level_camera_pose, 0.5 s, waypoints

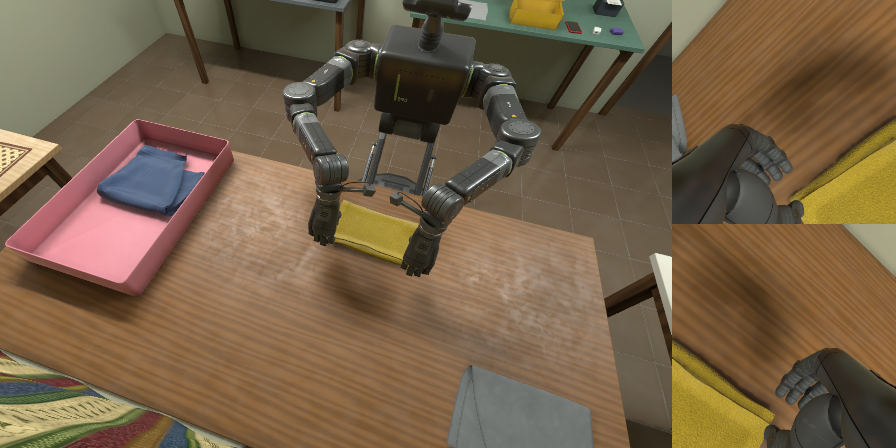R 8 782 522, 13 93 35, -28 37 -88, 30, tips 15 24 124, 21 69 125, 4 70 125, -13 70 122, -28 72 109. L 223 782 438, 13 93 35, 38 -37 85, 30, tips 15 -24 124, 21 -70 125, 4 -69 126, -13 -70 122, -27 -72 109. Base. Camera 870, 2 82 57, 100 -2 0
R502695380513593535472537412030t500500500i500500500m500500500r500500500l500500500 L556695359513593535538463585030t500500500i500500500m500500500r500500500l500500500 B500500500

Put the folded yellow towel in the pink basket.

R504695385511595530471532410038t500496500i500504500m500504500r500504500l500504500 L557695364512595529539469587037t500504500i500497500m500496500r500496500l500496500
